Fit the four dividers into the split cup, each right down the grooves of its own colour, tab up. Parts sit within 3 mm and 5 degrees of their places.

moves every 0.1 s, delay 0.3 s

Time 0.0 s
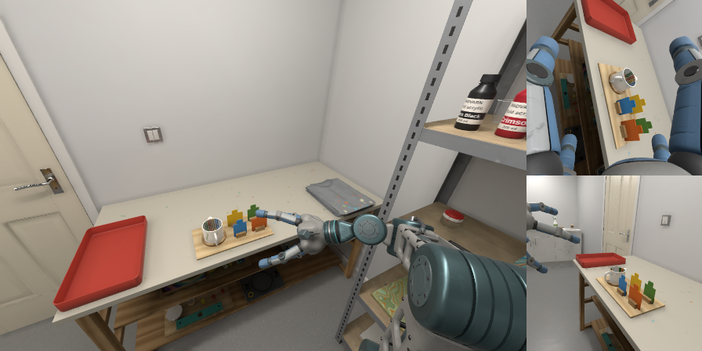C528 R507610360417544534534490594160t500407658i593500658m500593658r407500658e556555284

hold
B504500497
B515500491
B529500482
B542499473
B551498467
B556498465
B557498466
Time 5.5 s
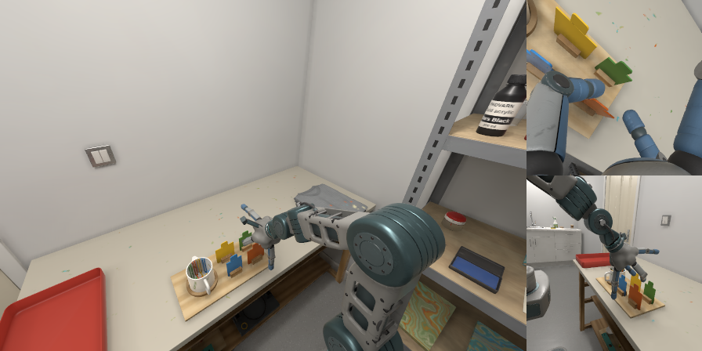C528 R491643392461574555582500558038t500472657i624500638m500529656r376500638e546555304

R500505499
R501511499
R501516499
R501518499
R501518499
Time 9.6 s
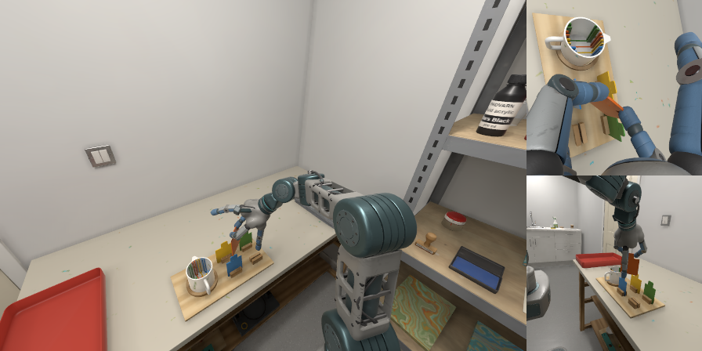C528 R469626382434574509512499599025t500478656i598500656m500521656r391500650e541558321

R459506484499473500500
R462509484499475501500
R466512486500478501500
R477509490500485500500
R488505495500492500500
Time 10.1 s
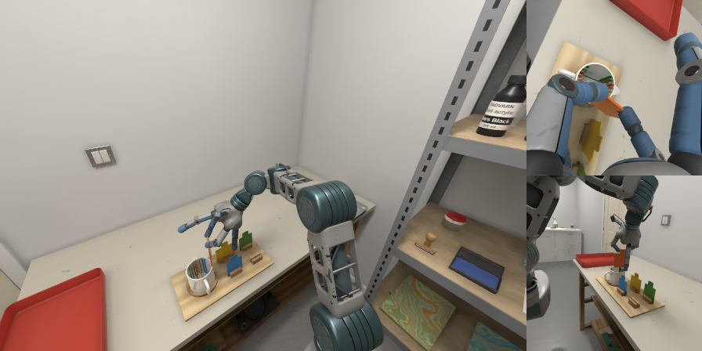C528 R450627373437575478467500595025t500478656i598500656m500521656r391500650e529564338

R495501498500497501500
hold
R500500500
hold
hold
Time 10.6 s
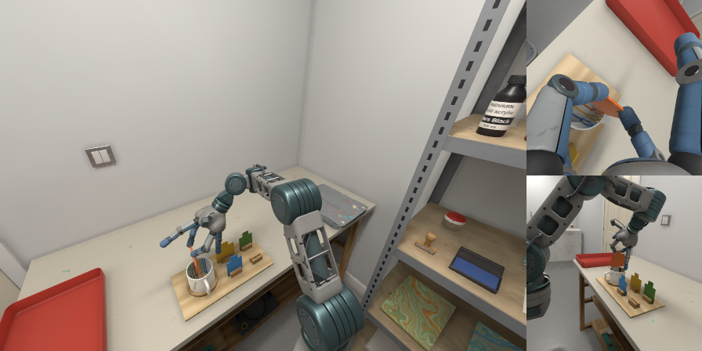C528 R439631368444574464445500584025t500478656i598500656m500521656r391500650e517569348

R501501500500499500500
R501503500500498500500
R501504500499497500500
R501504499
R501504499500499500500
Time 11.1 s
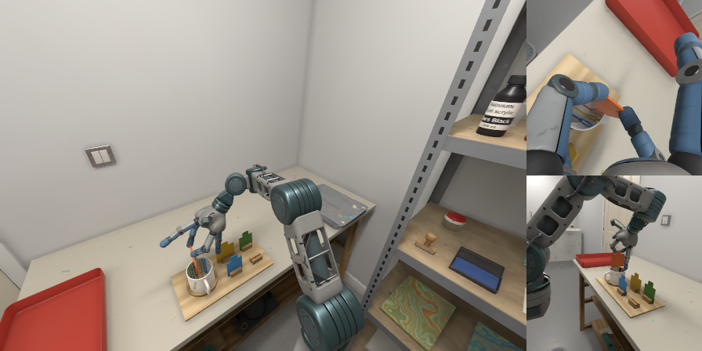C528 R439631368444574463445499583025t500478656i598500656m500521656r391500650e517569348

R501504499
R500505500
R499505500
R500505500
R500504500
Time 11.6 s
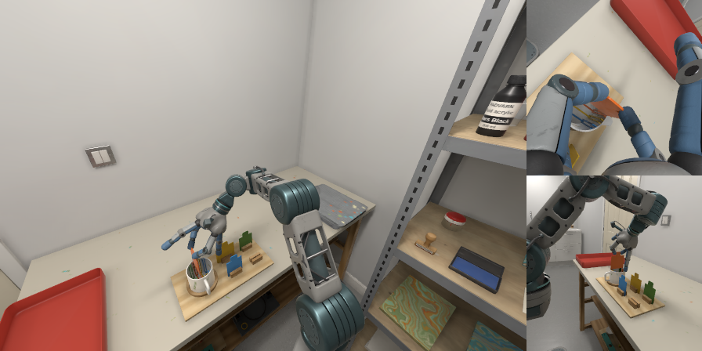C528 R440633368445574461442500582025t500478656i598500656m500521656r391500650e517570350

R500503500
R500501500
hold
hold
R500504500
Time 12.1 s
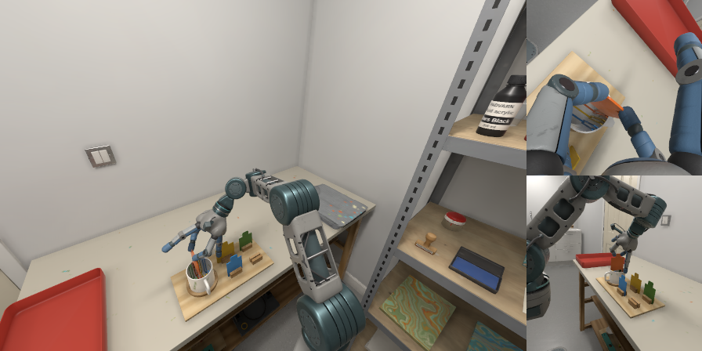C528 R440636368445574461442500582025t500478656i598500656m500521656r391500650e517570350

R500510500
R500519500
R500525500e501510502
R500528500
R500527500
R500521500
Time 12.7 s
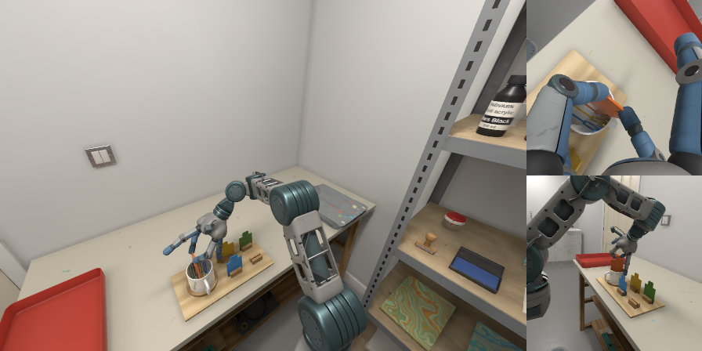C528 R440640368445574461442500582025t500478656i598500656m500521656r391500650e517571350

R500514500
R501507500
hold
hold
R500499500t500506497m500490496
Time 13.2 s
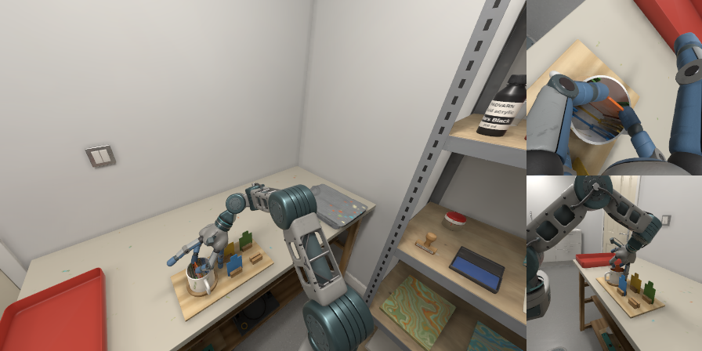C528 R440653368445574461442500582025t500478656i598500656m500521656r391500650e516576352

Rt500502499m500497499
R500498500t500499500m500501500
R500498500t500497500m500503500
R500497500t500495500m500504499
R500494500
R502486502i509500495m500504500r495500496
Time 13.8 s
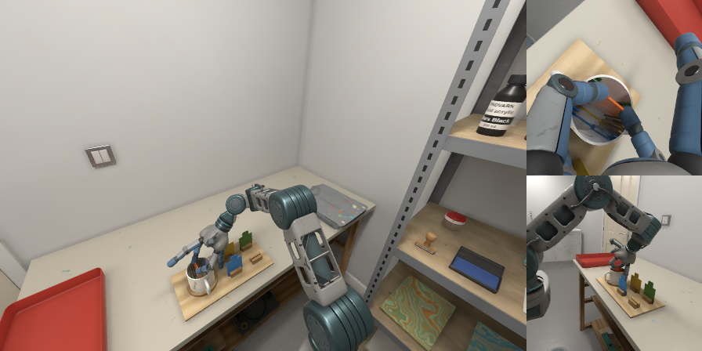C528 R440652368445574461442500582027t500477656i598500656m500523657r391500650e516576352

R505479505500501500500t500498501i515500491r490500493
R512475512501506499500i520500487m500503501r489500492
R519475518501512499500i516500489r491500493
R524480522501519498500i511500491r493500494
R526488525501524497500t500499500i507500494
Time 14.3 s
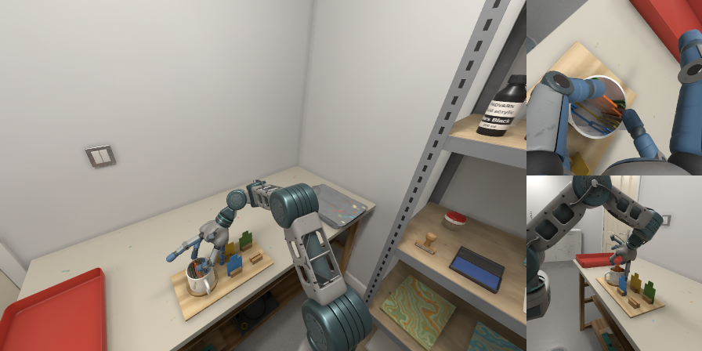C528 R441647369445574462443500582037t500472657i604500652m500528657r387500647e517574351

R526494525501527496500i505500496r497500497
R526497525501528496500
R527499525501528495500
R527500525500528495500e515493476
R526500525500527496500
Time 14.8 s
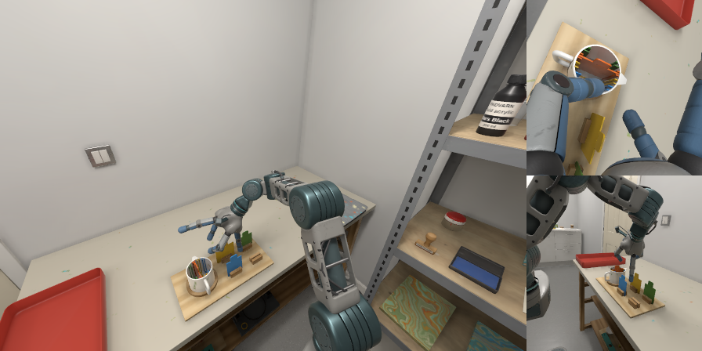C528 R453638381439577485476500597040t500470657i622500639m500529657r377500639e529566340

R526499526500527496500
R525500526499528496500
R524503525499528495500
R523507524499528496500
R519512521498527496500
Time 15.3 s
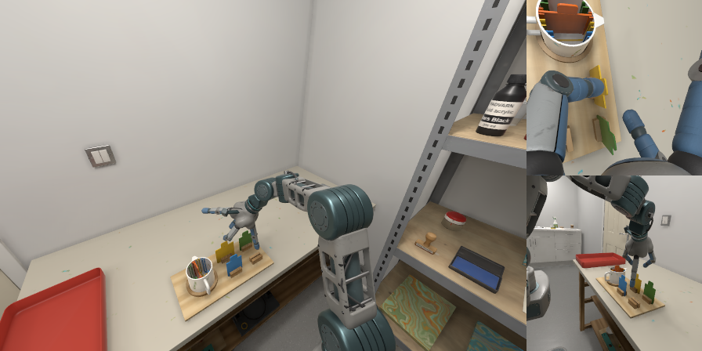C528 R469638397446583517532501595040t500470657i624500638m500529657r376500638e536561327

R513514514498526496500
R506513507498523497500
R501510502499516498500
R499506501499508499500
R499502499500503499500
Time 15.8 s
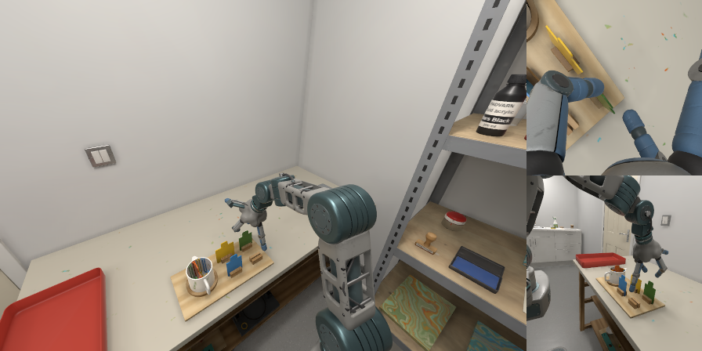C528 R479642407464586535571501571040t500470657i624500638m500529657r376500638e534560326

hold
hold
hold
R500504500
R500508500
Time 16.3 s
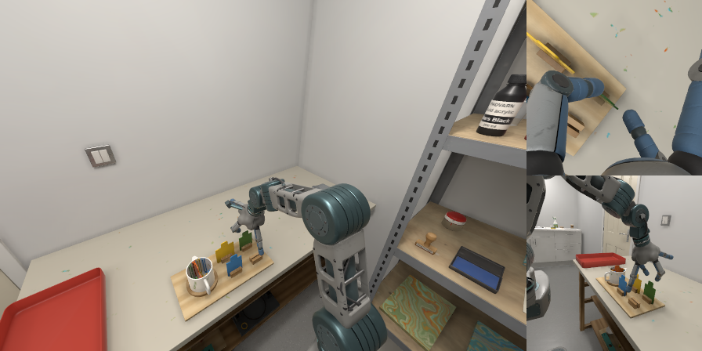C528 R480645408472587539581500559040t500470657i624500638m500529657r376500638e532559326

R500514500
R500518500
R500516500
R500510500
hold
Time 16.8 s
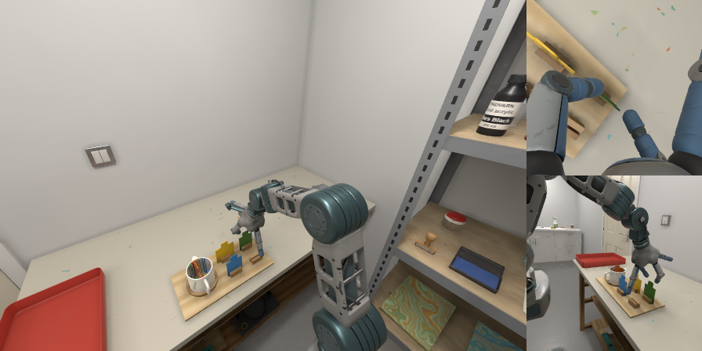C528 R480648408472588539581500559040t500470657i624500638m500529657r376500638e531560327

hold
hold
hold
R500500500t500505500m500496500
hold
Rt500505500m500496500
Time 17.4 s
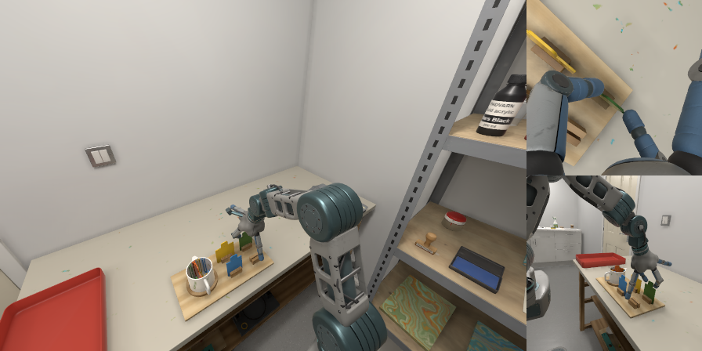C528 R480653408472587539581500559040t500470657i624500638m500529657r376500638e530561328

Rt500505500m500496500
Rt500501500m500499500
Rt500504498i499500501m500493497r501500501
Rt500502499i500500499m500497499r500500499
Rt500506498i498500502m500492497r502500501
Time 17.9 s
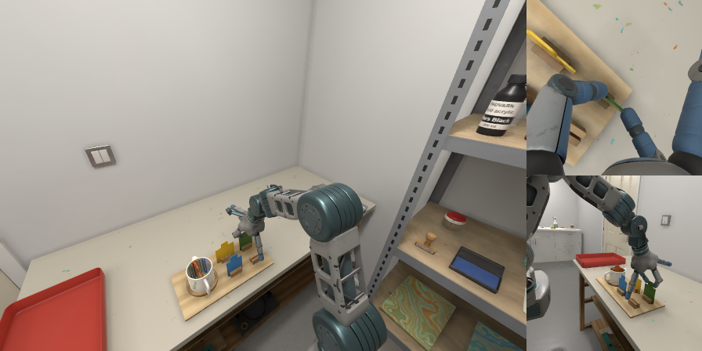C528 R480653408472587539581500559029t500476657i624500638m500525657r376500638e530561328

Rt500509497i494500505m500487495r506500505
Rt500509496i493500506m500486494r507500505
Ri493500505r507500505
Ri493500505r507500505
Ri493500505m500486494r507500505
Ri493500505
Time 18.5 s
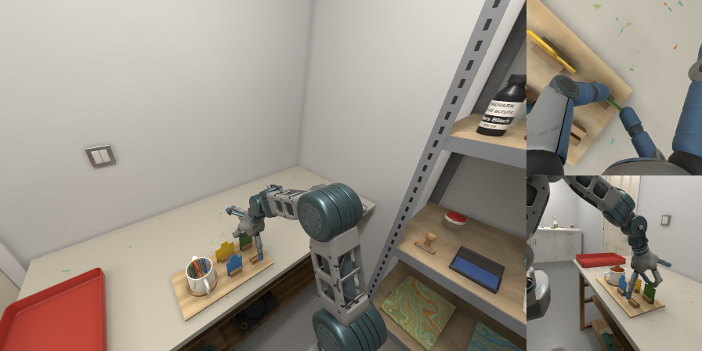C528 R480653408472587539581500559025t500479657i619500642m500523657r381500642e530561328

Ri493500505r506500504
Ri493500504r506500504
R500497500i493500504r506500504
R500493500i493500504r506500504
R500483500i493500504r506500503
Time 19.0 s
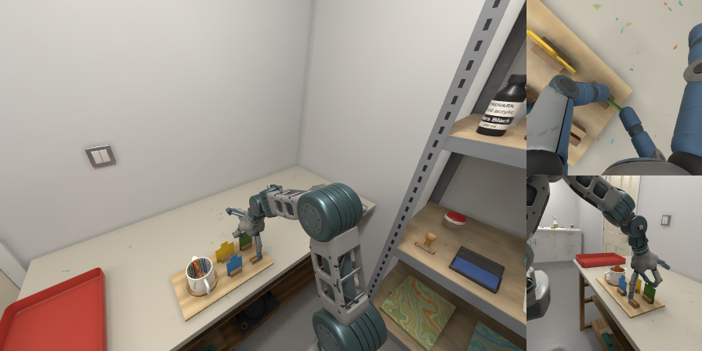C528 R480653408472587539581500559025t500479656i609500650m500523657r390500648e530561328

R500473499500498500500i494500503r507500504
R498466497500494500500
R494463494500488500500
R485462486499481500500
R476462478499475500500
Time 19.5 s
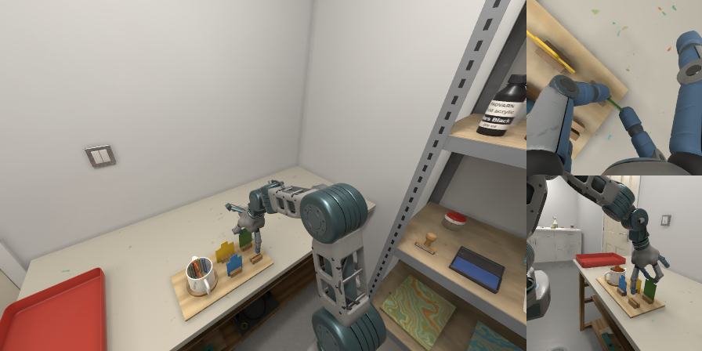C528 R480646408471587539580500560025t500479656i599500655m500523657r399500654e532559326

R470465472500473500500
R468470469500472500500
R466480467500471500500e495504509
R465489468499471500500
R466496467499472500500
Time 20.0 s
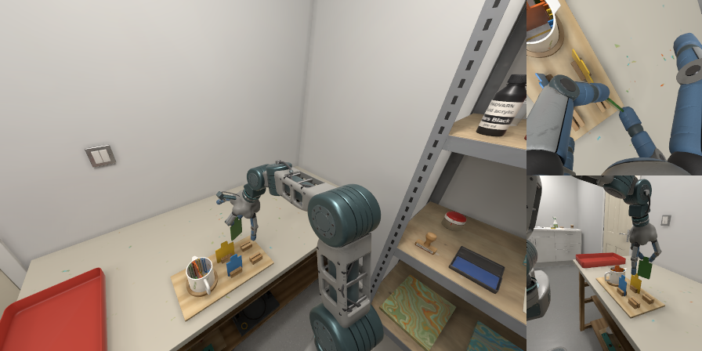C528 R468625397458587525550500587025t500479656i597500656m500523657r402500656e534557322

R465500467499472501500
R465502467499471501500
R466503468499471500500
R467510470499472500500
R471516473500473500500
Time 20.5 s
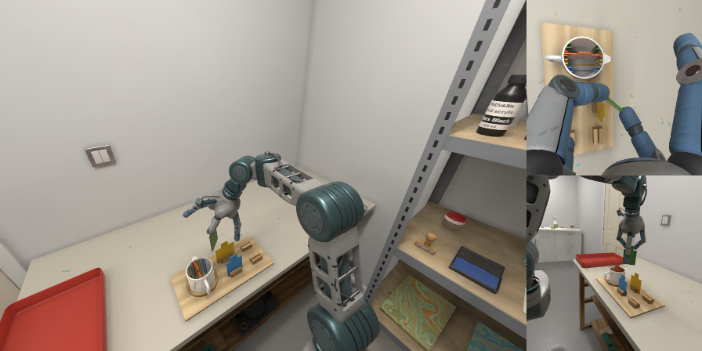C528 R452621381452588503505500600025t500479656i597500656m500523657r402500656e529559328

R481519482500474501500
R489520491499477501500
R495515497499485500500
R499509499500492500500
R501503500500497500500
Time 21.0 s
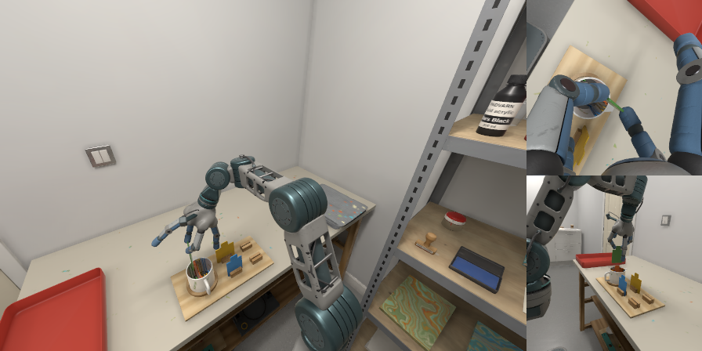C528 R437626366457588479455499590025t500479656i597500656m500523657r402500656e515563338

hold
hold
hold
hold
Rm500485493
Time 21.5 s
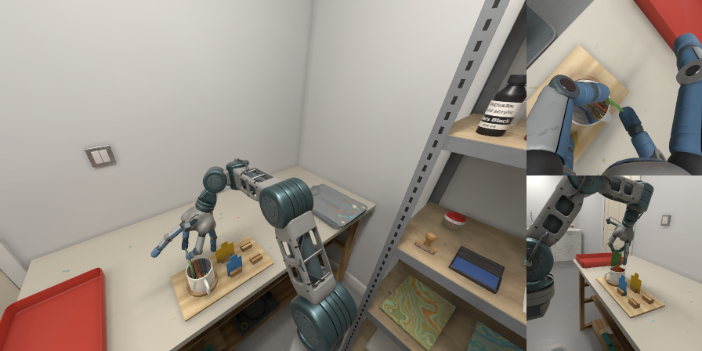C528 R436631365460587472442500582025t500479656i597500656m500523657r402500656e511566343

R500501499
R501503499500499500500
R501505500
R500506500
R500505500
R500505500
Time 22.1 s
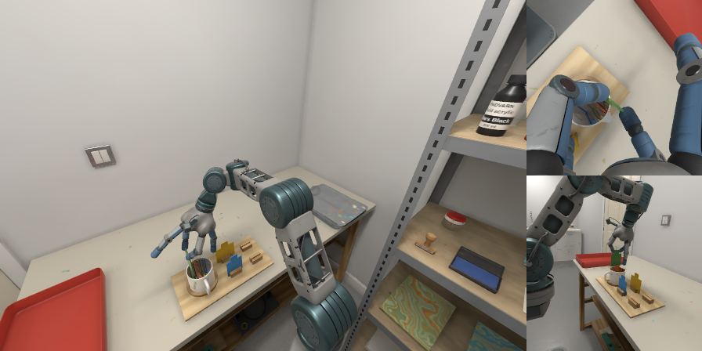C528 R436632365461587472442500581025t500479656i597500656m500522657r402500656e511566343

R500505500
R500506500
R500504500
R500502500
hold
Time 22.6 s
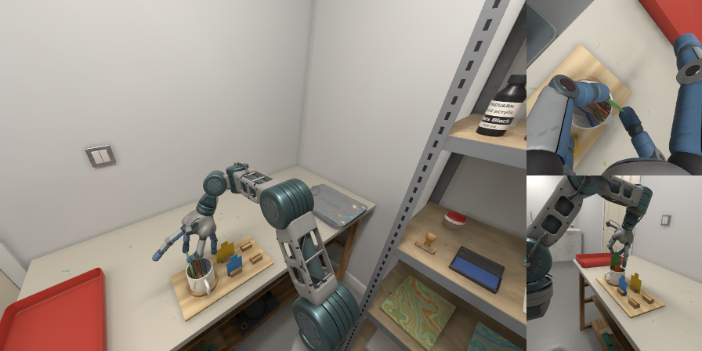C528 R436634365461587472441500581025t500479656i597500656m500522657r402500656e511567343

hold
hold
R500504500
R500510500e502505500
R500519500e502508500
R501525500
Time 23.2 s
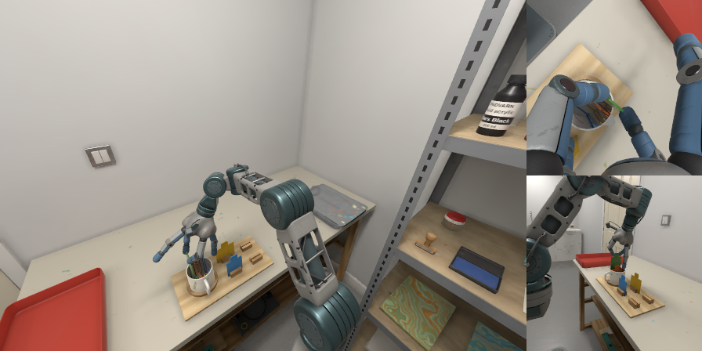C528 R436636365461587472442500581025t500479656i597500656m500522657r402500656e512567343

R500528500
R500527500
R500521500
R500514500
hold
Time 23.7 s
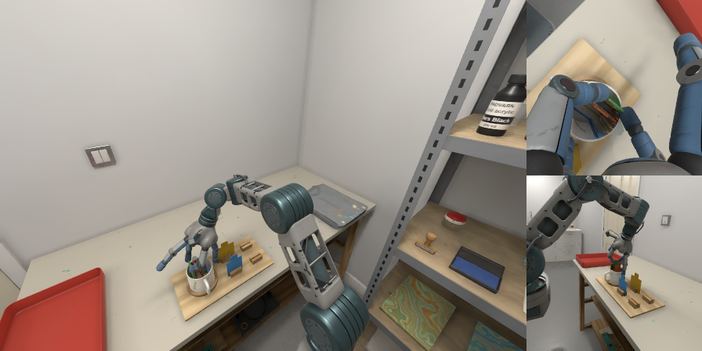C528 R436647365461587471441500581025t500479656i597500656m500522657r402500656e512570344

R500502500
hold
R500500500
hold
hold
Rt500507498m500487494
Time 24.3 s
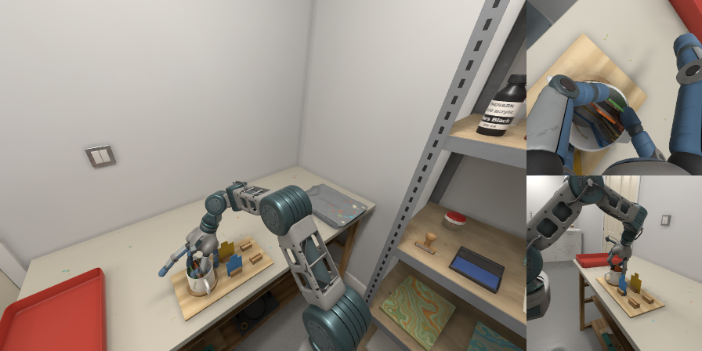C528 R436653365461587472442500581025t500478656i597500656m500522657r402500656e511572344

R500499500t500503499m500494497
Rt500499500m500501500
R500498500t500498499m500503500
R500496500t500496500m500504500
R500494500t500496500m500504500
R500487500t500496500i505500498r495500498
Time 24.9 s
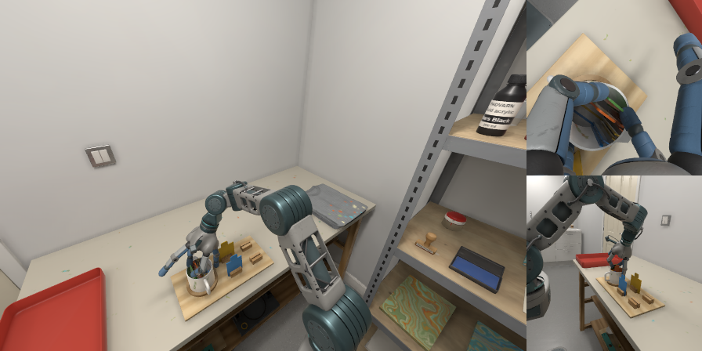C528 R436652365461587472442500581027t500477657i597500656m500523657r402500656e511572344

R500480500500502500500t500497500i515500492m500503500r485500491
R500475499500506500500i515500491r485500491
R500474499500512501500t500498501i514500491r486500490
R500480499499519502500i511500492m500501501r486500490
R501488499499525502500i511500491r489500492
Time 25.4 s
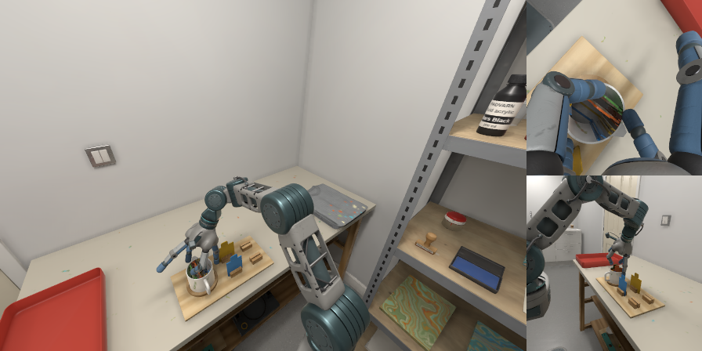C528 R436645365460587473444500583038t500472657i606500652m500528657r394500652e513569342

R503495499499527502500i508500493r492500494
R507498501499527502500i506500495
R516500504500527502500
R524500507500528502500r499500499
R529499508501528502500
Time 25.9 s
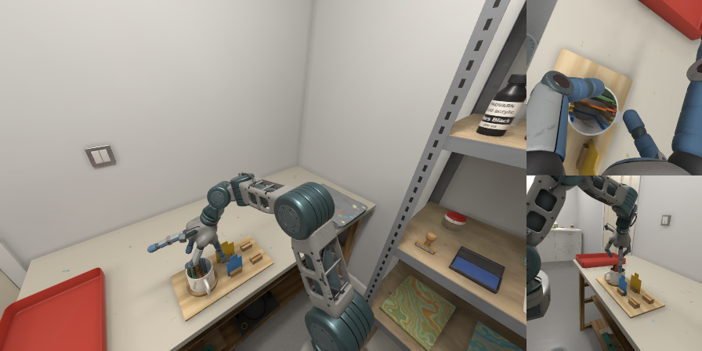C528 R436638365451586488476500597041t500470658i621500641m500530658r378500640e520563331

R531500509501528502500
R532501510501528502500
R532503510501528502500
R532508510501527502500e514499477
R531512510501527501500
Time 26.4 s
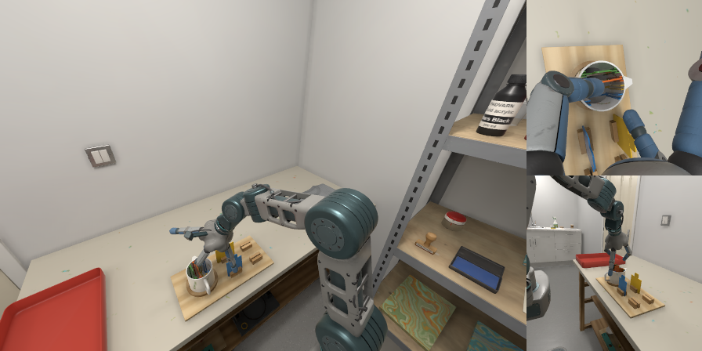C528 R449638369448584515527500596041t500470658i624500638m500530658r376500639e533557316

R529514509501526501500
R525514509502522501500
R517510506501515500500
R510505502501509500500
hold
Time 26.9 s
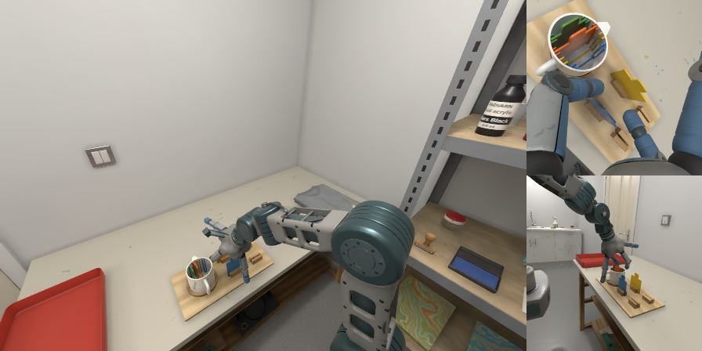C528 R466643375459582540571501571041t500470658i624500638m500530658r376500638e540557306

hold
hold
hold
hold
R500503500
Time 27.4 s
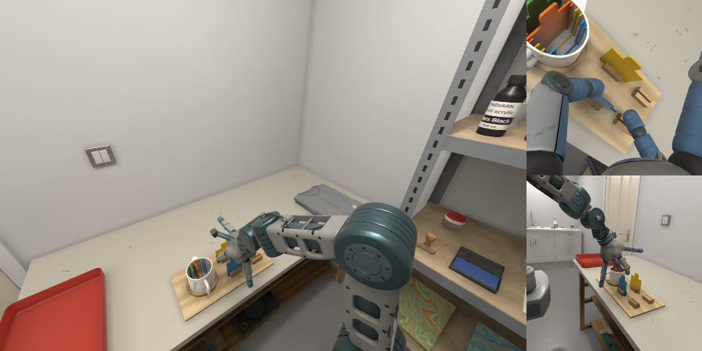C528 R471646377465581548581500559041t500470658i624500638m500530658r376500638e540557304

R500507501
R500514501
R500519500
R500516500
R500510500
hold
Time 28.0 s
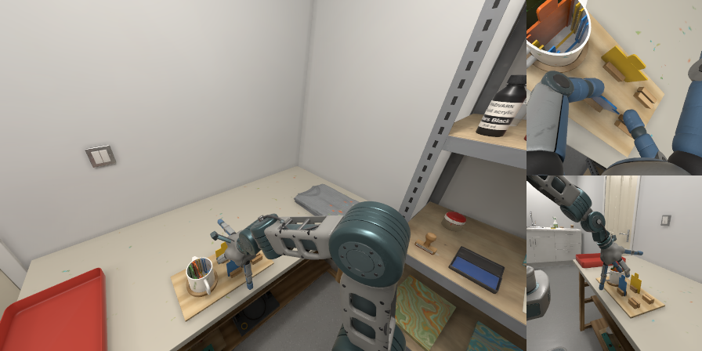C528 R471650377465581548581500559041t500470658i624500638m500530658r376500638e539557306

hold
hold
R500501499
R501501499
hold
hold
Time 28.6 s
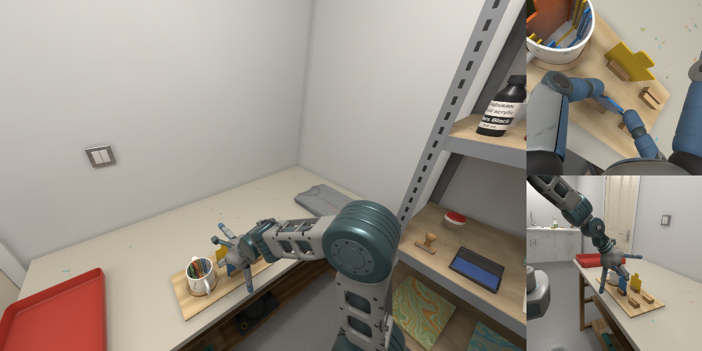C528 R471654377465581548581500559041t500470658i624500638m500530658r376500638e536558307

hold
Rt500505500m500494500
hold
Rt500505500m500494500
Rt500501499m500498499
Rt500504498i499500501m500493497r501500501
Rt500503500i500500499m500498500r500500499
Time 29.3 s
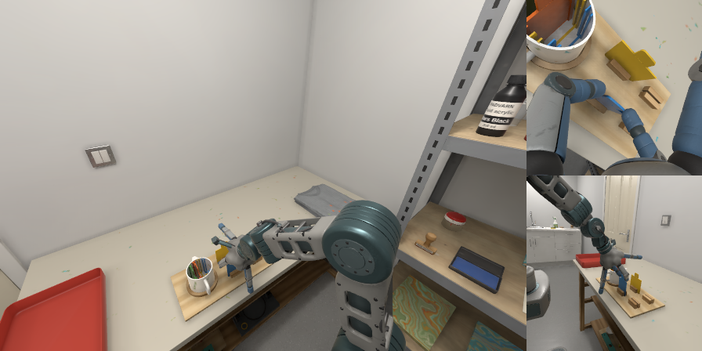C528 R471654377465581548581500559033t500474658i624500638m500526658r376500638e536558307

Rt500503499i499500501m500494498r501500500
Rt500506498i496500504m500489496r504500503
Rt500509496i493500506m500484493r506500505
Rm500486493r506500505
Rt500509496i493500505m500486493r507500505
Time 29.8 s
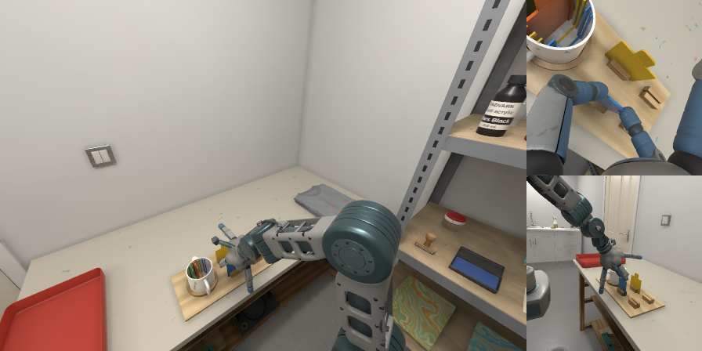C528 R471654377465581548581500559027t500477657i624500638m500523658r377500639e537558307

Ri493500505m500487494r507500505
Ri493500505r507500505
Ri493500505r507500504
Ri493500505r507500504
R500498500i493500504r506500504
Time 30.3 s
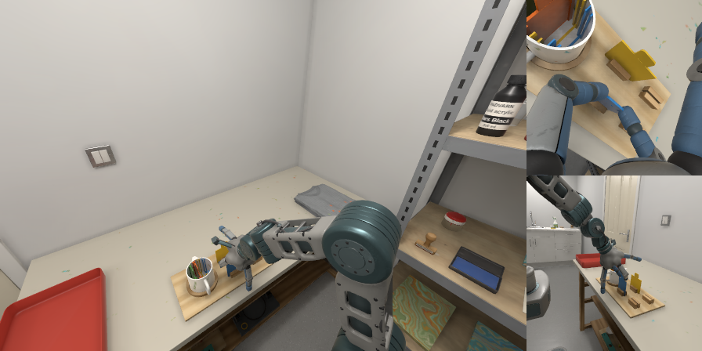C528 R471654377465581548581500559025t500477657i613500647m500521657r387500646e537558307

R500496500i493500504
R500489500r504500502
R500479500i495500502r505500503
R499471500500497500500
R498467500500491500500
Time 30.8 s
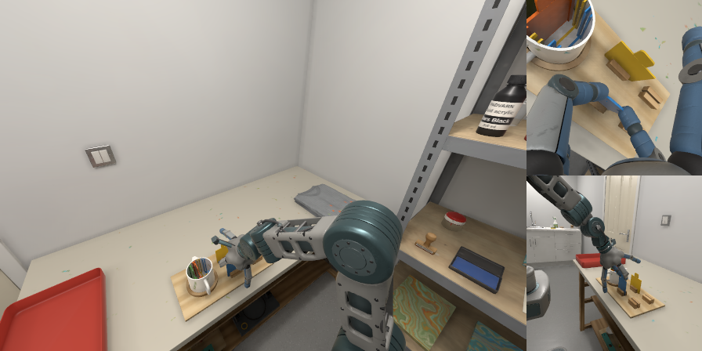C528 R471653377465581548581500559025t500477657i604500653m500521657r395500651e537557307

R495466500499484500500i497500501r504500502
R491466500499478500500
R487471500500474500500
R485479499500472500500
R484489499500471500500
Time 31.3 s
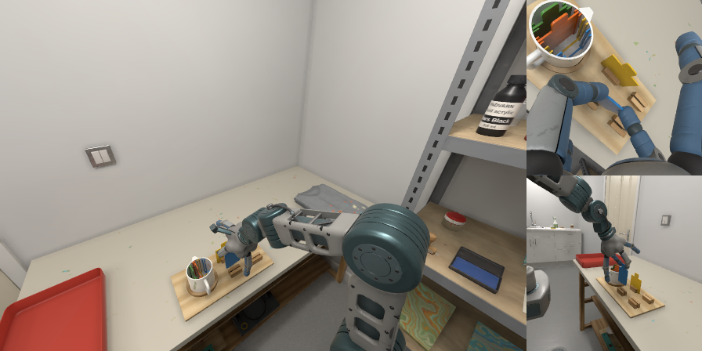C528 R470638377459581542573500569025t500477657i599500655m500521657r400500654e543556303

R483496499500471500500
R483500499499472501500
R484500499499472501500
R484500499500472500500
R483501499500472500500e481516542
